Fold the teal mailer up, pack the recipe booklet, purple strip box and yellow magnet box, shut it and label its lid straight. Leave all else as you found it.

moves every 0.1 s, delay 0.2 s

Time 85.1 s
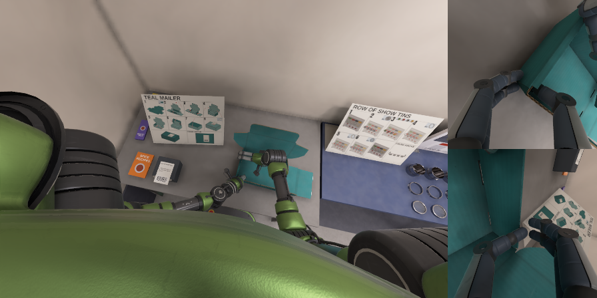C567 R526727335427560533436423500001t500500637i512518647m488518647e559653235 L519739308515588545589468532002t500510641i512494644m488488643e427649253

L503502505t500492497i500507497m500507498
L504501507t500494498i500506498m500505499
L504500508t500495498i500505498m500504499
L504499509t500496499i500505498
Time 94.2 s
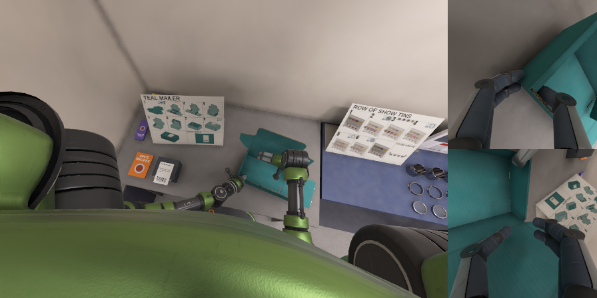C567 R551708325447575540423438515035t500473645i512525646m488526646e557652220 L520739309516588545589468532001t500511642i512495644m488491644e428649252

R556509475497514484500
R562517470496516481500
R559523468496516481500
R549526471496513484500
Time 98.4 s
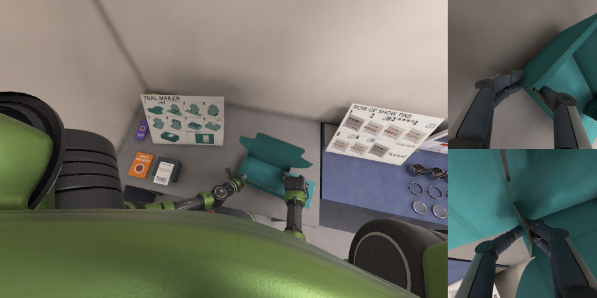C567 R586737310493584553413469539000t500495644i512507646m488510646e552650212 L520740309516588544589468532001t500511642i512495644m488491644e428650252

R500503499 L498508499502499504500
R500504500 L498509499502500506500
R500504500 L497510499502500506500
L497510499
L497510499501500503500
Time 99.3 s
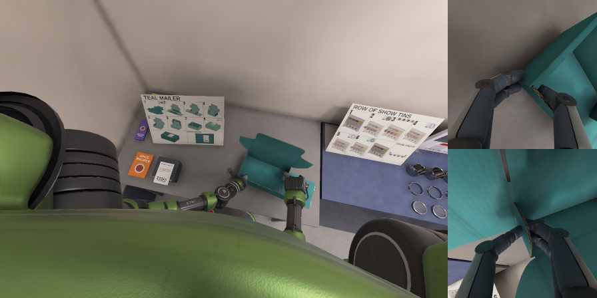C567 R586737310494584554413469539000t500495644i512507646m488510646e552650212 L521740309510588547591473532001t500511642i512495644m488492643e430650254

L497512499502500505500
Rt500525484i500474485m500477488 L497513499503500506500
L496513499502500506500
hold
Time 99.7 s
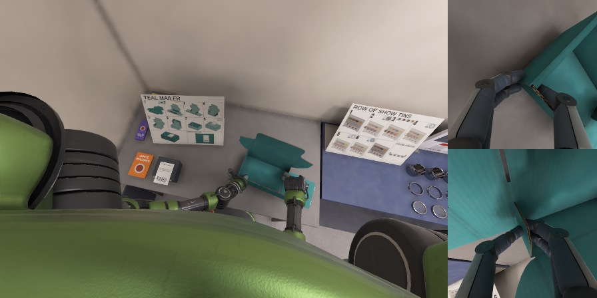C567 R586737310494584554413469539000t500495644i512507646m488510646e552650212 L521740309507587548592475532000t500511642i512495644m488492643e431650254

L496513500501500503500
hold
hold
hold
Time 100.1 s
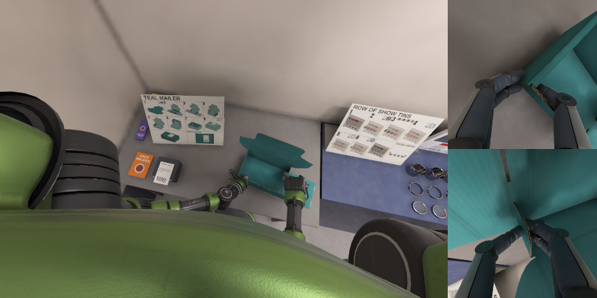C567 R586737310494584554413469539000t500495644i512507646m488510646e552650212 L521740309504587549592478531000t500511642i512495644m488493642e432651255

R500504500 L496514500501500504500
R500505500 L496515500502500506500
L496516500503501508500
L496517500504501508500
R501506499 L495517500503501507500
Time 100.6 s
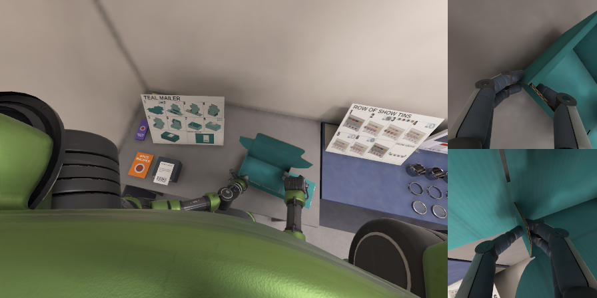C567 R586737311494584554413469539000t500495644i512507646m488510645e552650212 L521740309503587550593479532000t500511642i512495644m488493642e433651256

L495517500i500517491m500513495
hold
Rt500524486
hold
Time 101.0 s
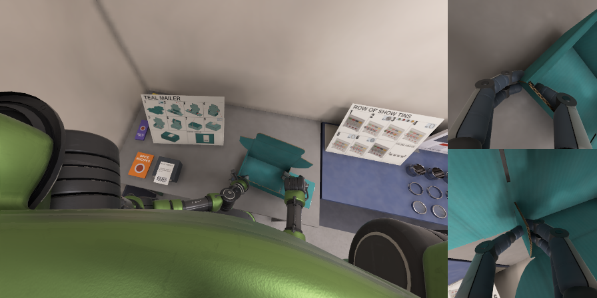C567 R587737311494584554413469539000t500495644i512507646m488510645e553650213 L521740309499586551593482531000t500511642i512495644m488493642e434651257

hold
R501501501500500500500
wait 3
R501501501
hold
hold
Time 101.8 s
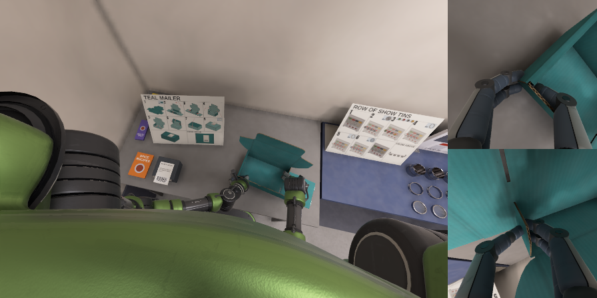C567 R586737310494584554413469539000t500495644i512507646m488510645e552650212 L521740309499586551594483531000t500511641i512495644m488493641e434651257

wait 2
Rt500513494i500486493m500488495 L496514501501500503500
Rt500501500i500499500m500499500 L497511501500500502500
Rt500499500i500501500m500501500 L498509500500500501500
Rt500497500i500502500m500503500 L498506500500500500500
Rt500496499i500503499m500503499
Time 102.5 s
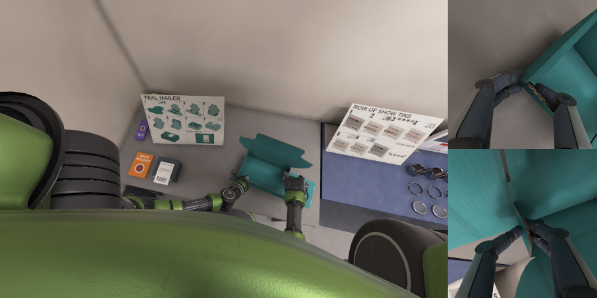C567 R586737310494584554413469539000t500494644i512508646m488511646e552650212 L521740309499586551593483531000t500511641i512495644m488493642e434651257

R501499500t500490500i500509499m500508500 L498506500501500501500
R500492498499500501500t500489501
R498483495t500492501i500506501m500503501
R496475495
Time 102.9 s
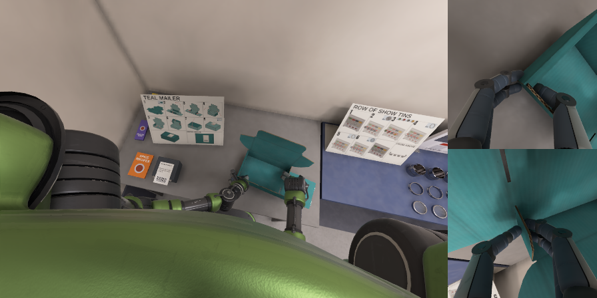C567 R586737310494584554413469539007t500489644i512512646m488515646e552650211 L521740308500586550593482531000t500510641i512494644m488492642e433651256

R492471497500499502500
R483472504500498507500
R472476512500496513500
R461481520500494519500
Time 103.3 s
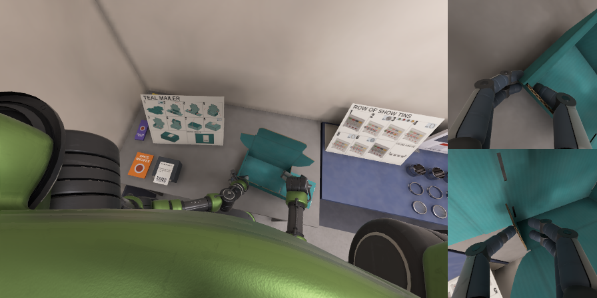C567 R585729309493584553414468539020t500481645i512518647m488518647e551649208 L521740308499586551593482531000t500510641i512494644m488492642e433651256

R455484525500493522500
R452485527500492524500
R450485527499492524500
R450486527499492524500
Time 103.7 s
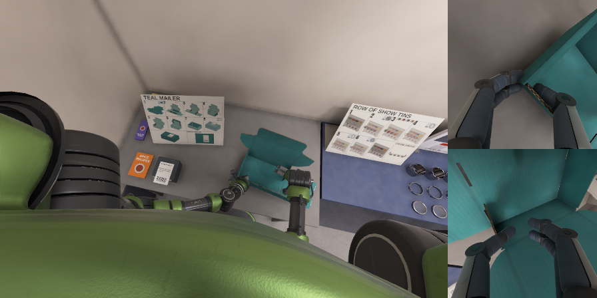C567 R572722314474581552419452534020t500481645i512518647m488518647e552649210 L521740308499586551593482531000t500510641i512494644m488492642e433651257

R450488527499493523500
R453492526500494519500
R456497524500496514500
R458502522
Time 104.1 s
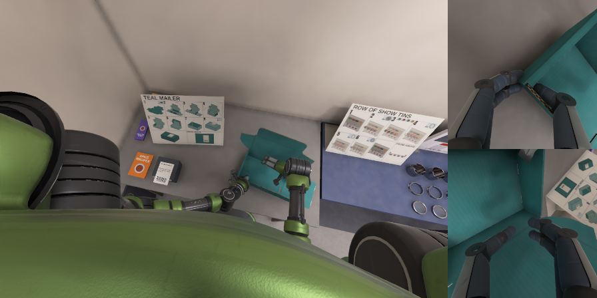C567 R554716323448571548433431528020t500481645i512518647m488518647e556651218 L521740308499586551593482531000t500510641i512494644m488492642e433651256

R460506521500499504500
R463508520
R467508518
R478506512
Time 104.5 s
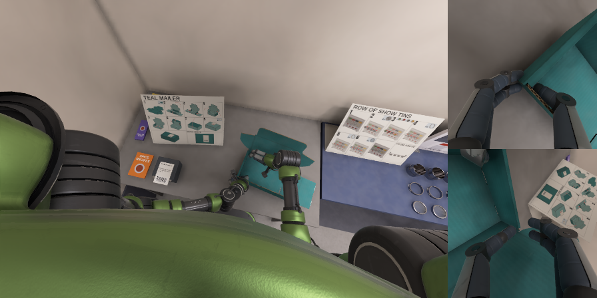C567 R538716331438564546441424526020t500481645i512518647m488518647e558652225 L521740308499586551593482531000t500510641i512494644m488492642e433651256

R489503506
R497501501
hold
hold
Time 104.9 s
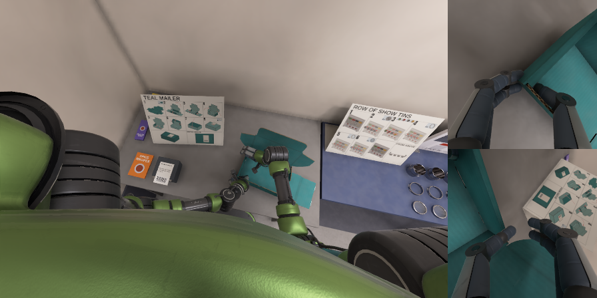C567 R529718336438563546441423526020t500481645i512518647m488518647e559653230 L521740308499586551593482531000t500510641i512494644m488492642e433651256

R501506501
R501513502
R502515502
R502513500
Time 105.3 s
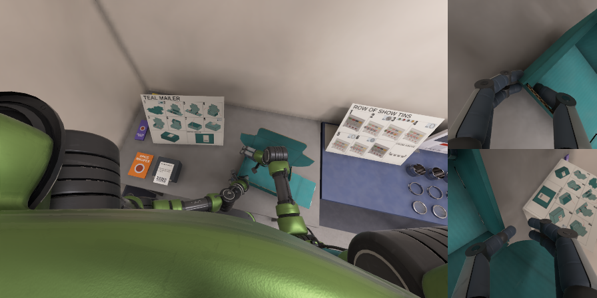C567 R529719336438563546441423526020t500481645i512518647m488518647e559653231 L521740308499586551593482531000t500510641i512494644m488492642e433651256

R503512499
R502512497t500498501
R502513497t500496502
R502513496t500493503
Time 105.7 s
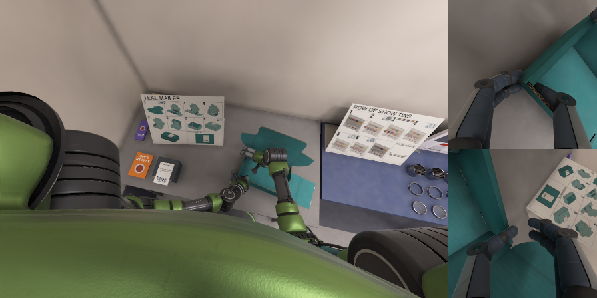C567 R530723336438563546441423525015t500485644i512518647m488518647e559653232 L521740308499586550593483532000t500510641i512494644m488492642e433651256

R502515496t500489504
R501515496t500485506
R500514497t500480507
Rt500475508
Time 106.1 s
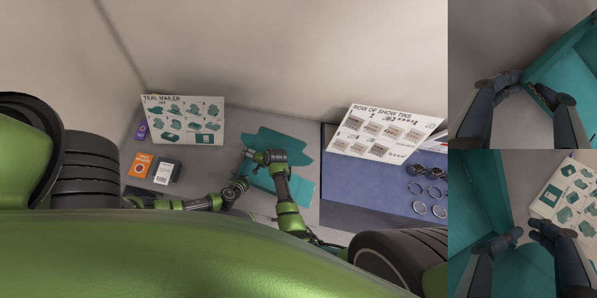C567 R531726337438563547441423525006t500494640i512518647m488518647e559653233 L521740309499586550593483532000t500510642i512494644m488492642e433651256

Rt500470509
Rt500467509
Rt500463509
R499511497t500460509 L500500501500500500500
Rt500458509
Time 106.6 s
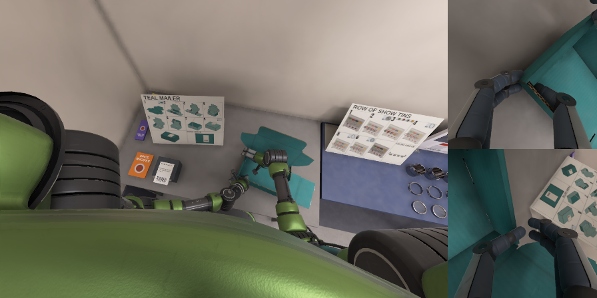C567 R531726337438563547441423525004t500496640i512518647m488518647e559653233 L521740309499586550593483532000t500510642i512494644m488492642e434651257

Rt500455509
Rt500454508 L500501501
L501500501500500500500
hold
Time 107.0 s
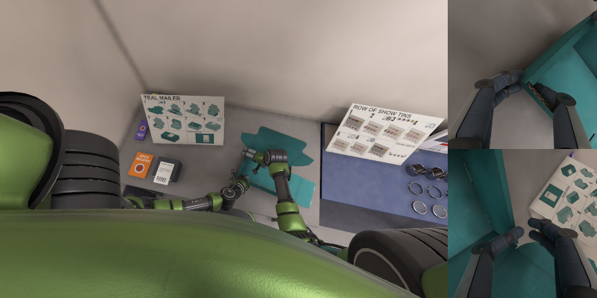C567 R531725337438563547441423525007t500494641i512518647m488518647e559653233 L521740309499587549593483532000t500510642i512494644m488492642e434651257

hold
hold
R500512496t500457507i500499500m500499500 L500501501t500479488
R500500495t500449504i500508500m500508500 Lt500490495i500509496m500507497
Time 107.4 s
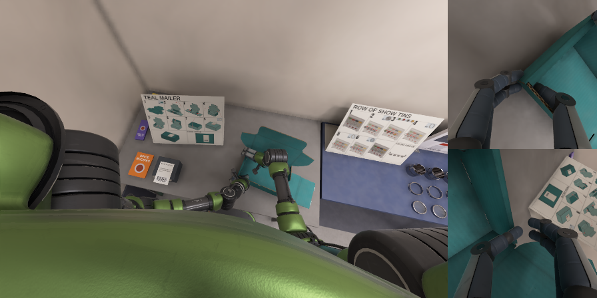C567 R531725337438563547441423525008t500492642i512518647m488518647e559653233 L521740309499587549593483533000t500510642i512494644m488492643e434651257

R500485494t500441501i500516500m500516500 Lt500501500i500500501m500500501
R502472491t500441498i500519500m500519500 Lt500502500i500498500m500498500
R507467486 Lt500502500i500497500m500497500
R520471476499499500500 Lt500504500i500497499m500496500
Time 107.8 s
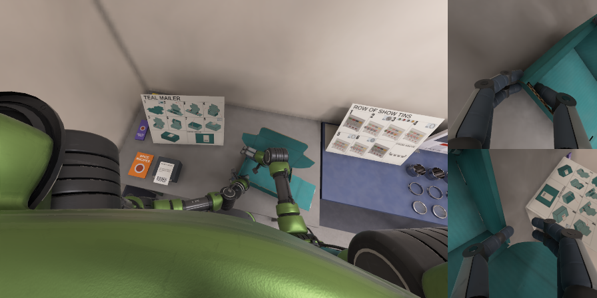C567 R531720336438563547441423525041t500469646i512527647m488527647e559653231 L521740308499587549593483532002t500511642i512493645m488492643e434651256

R534477466t500484497 L499499500t500510502i500487500m500490501
R539481464t500512502 L497492499502500500500t500514503i500484500m500486503
R534485466t500527504m500501500 L497482498t500515504i500484501m500490503
R521488473500499501500t500527503 L496471498t500506502i500493501
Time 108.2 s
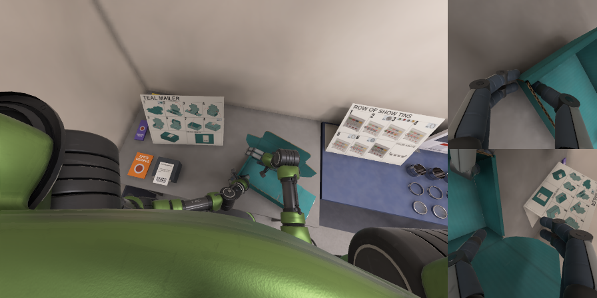C567 R538710327438563546441424526089t500431642i512537647m488537647e558652222 L521739308499587549593483532016t500518643i512485645m488484644e433651255

R509490479499497502500 L498464499t500500501i500499501m500498501
R501492483499496502500t500508500 L498459500500499500500t500498500
R498493485499496503500 L498460501498496500500
R497493486499496503500 L495472503494488498500
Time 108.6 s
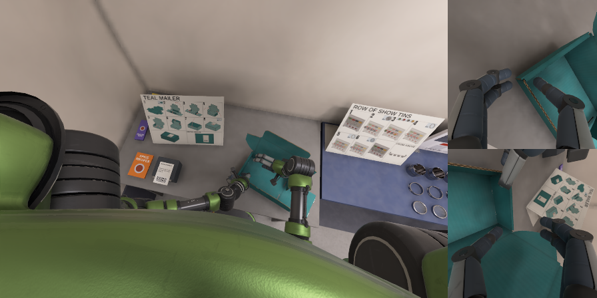C567 R546706319436563544442423525061t500459646i512537647m488537647e555651215 L520729308499586551593482531034t500526645i512474647m488476646e428650255

R497492486499496503500 L492486505489479495500
R497492485499496502500 L490497507485471493500
R497492485499496502500 L489502508483466492500
R496492485499496503500 L490503507482463491500
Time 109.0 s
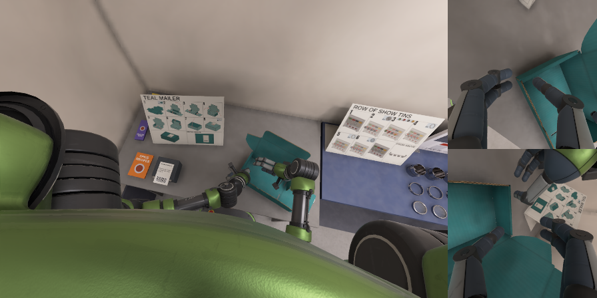C567 R545703313432561540443421523059t500461646i512537647m488537647e553650212 L518720309495591542586483548033t500526645i512475647m488476646e426649253

R496492486499496503500 L491502507483462490500
R496492485498496503500 L493500506483462490500
R497492485498496503500 L494498506484463490500
R497492485499496503500 L496496507485462490500
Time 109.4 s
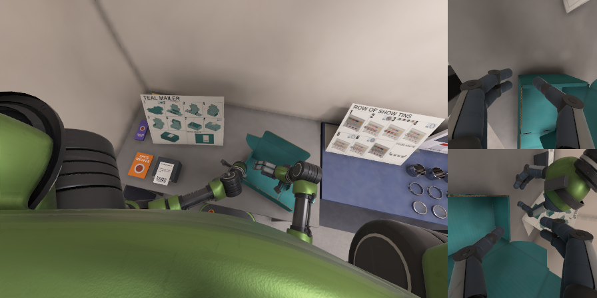C567 R543700308428559536444420521059t500461646i512537647m488537647e552649209 L514721311493598518554489583033t500526645i512475647m488476646e431650252

R497492485499496503500 L496495507485462490500
R496491483499495503500 L497494508486462491500
R496491483499495503500 L498492509487462491500
R497493487499496502500 L499491511487461491500
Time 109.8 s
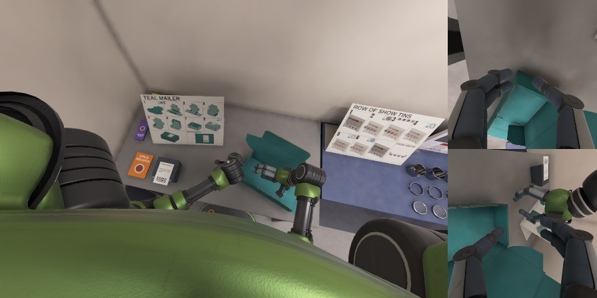C567 R542697303424557531446418520059t500461646i512537647m488537647e550648207 L513720313502600497510503599033t500526645i512475647m488476646e437651252

L499489512488460491500
R499499498 L498488514488460492500
L498487515488461493500
L497486516489462494500
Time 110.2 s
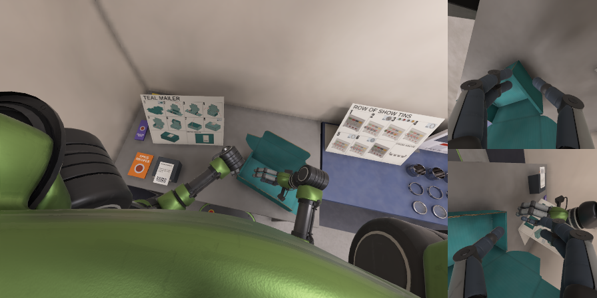C567 R542695299422556528447417519059t500461646i512537647m488537647e549648205 L513717317518597486464520591033t500526645i512475647m488476646e442652254

L496486516490464494500
L495487514492469496500
L495489512493475497500
L495490511493477498500
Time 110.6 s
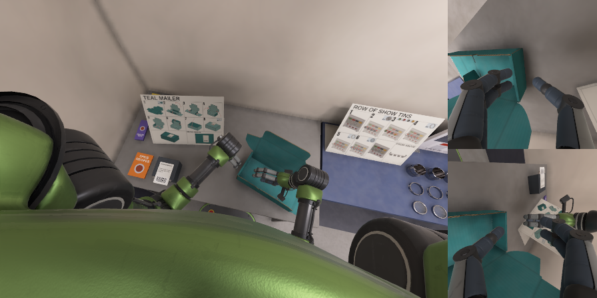C567 R541695299422556527447417519059t500461646i512537647m488537647e549648205 L512712323533593485430535562033t500526645i512475647m488476646e447653256

L494489512493476498500
L493488514493473498500
L491487514493473498500
L493491510495481499500
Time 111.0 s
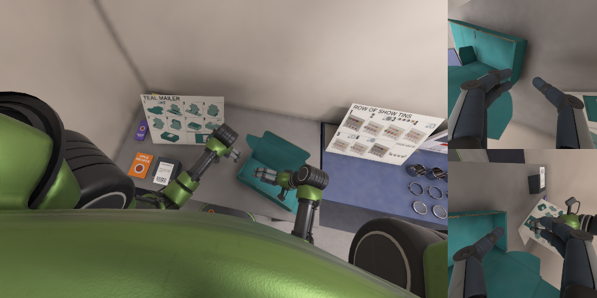C567 R541695299422556527447417519059t500461646i512537647m488537647e549648205 L511708327540591489416541535033t500526645i512475647m488476646e450653259

hold
hold
hold
L500499499500500500500
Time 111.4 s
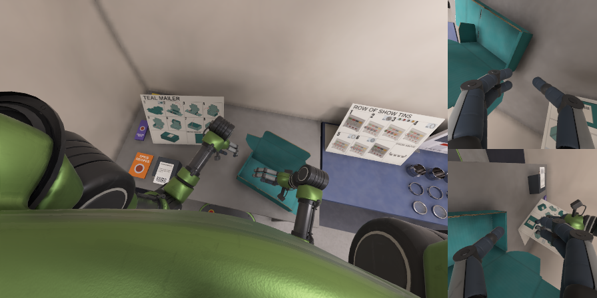C567 R541695299422556527447417519059t500461646i512537647m488537647e549648205 L509705331543590493411544515033t500526645i512475647m488476646e452653261

hold
R499500498
R499499498 L499500499
R499499498
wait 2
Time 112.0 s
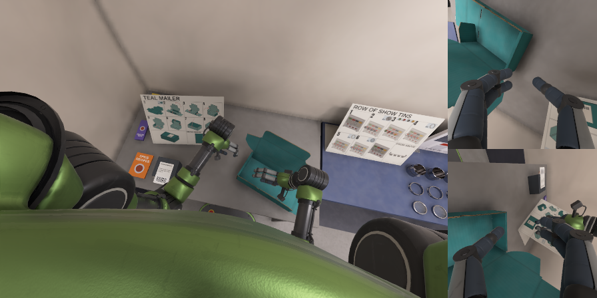C567 R541695299422556527447417519059t500461646i512537647m488537647e549648205 L509705331543590493411544515033t500526645i512475647m488476646e452653261

B499496495
B497485482
B495471464
B492460449
B491454442
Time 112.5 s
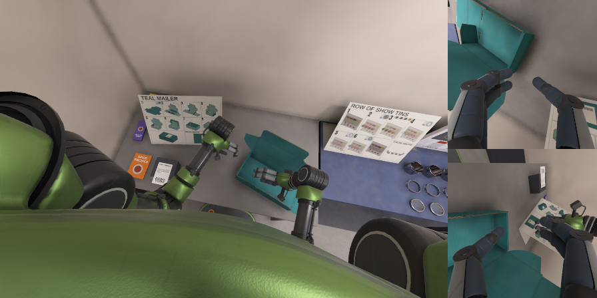C568 R542695298422556527447417519059t500461646i512537647m488537647e551648204 L510705330544589492412545515033t500526645i512475647m488476646e454653260

B491455444
B493462453
B495475468
hold
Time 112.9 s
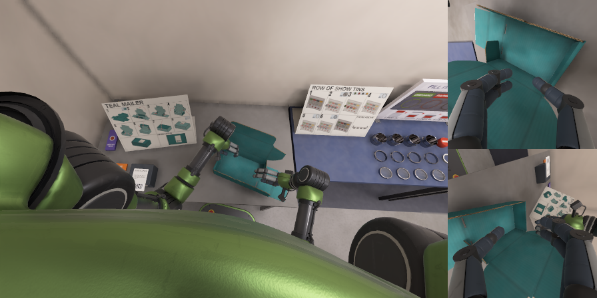C567 R541695298421555527448417519059t500461646i512537647m488537647e547647204 L508705330543590493411544515033t500526645i512475647m488476646e450653261

hold
hold
hold
hold
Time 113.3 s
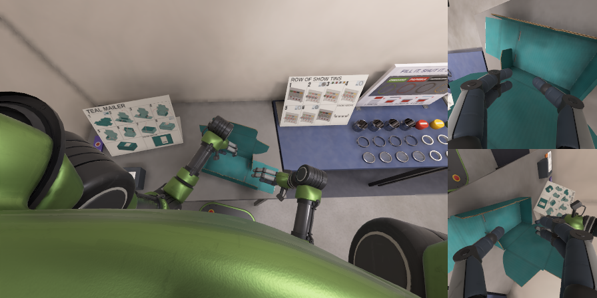C567 R539695299422556527447417519059t500461646i512537647m488537647e547648206 L507705332543590493411544515033t500526645i512475647m488476646e450653262

hold
hold
hold
hold
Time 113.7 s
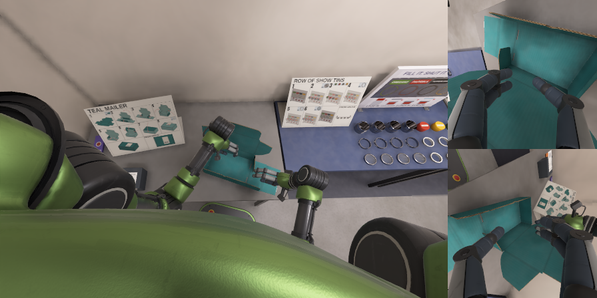C567 R542695298422556527447417519059t500461646i512537647m488537647e549648204 L509705331543590493411544515033t500526645i512475647m488476646e452653261

hold
hold
hold
R501502499 L501500499
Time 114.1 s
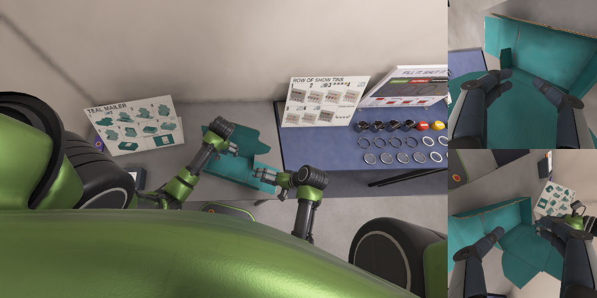C567 R541695299422556527447417519059t500461646i512537647m488537647e549648205 L509705331543590493411544515033t500526645i512475647m488476646e452653261

R501513500 L501504498
R500527501 L500508498
R499543501 L500511498
R499553500 L500511499
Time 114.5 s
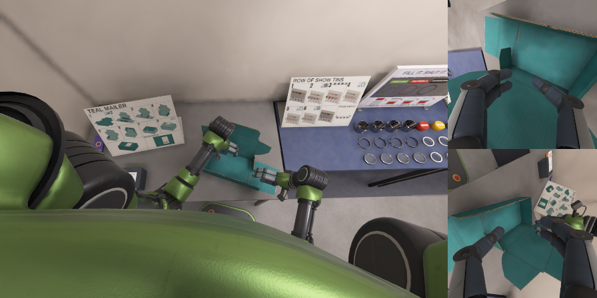C567 R541697299422556527447417519059t500461646i512537647m488537647e549648205 L509706331543590493411544515033t500526645i512475647m488476646e452653261

R499552498 L500510499
R500544496 L500510499
R500527496 L500510499
R500513497 L500510498
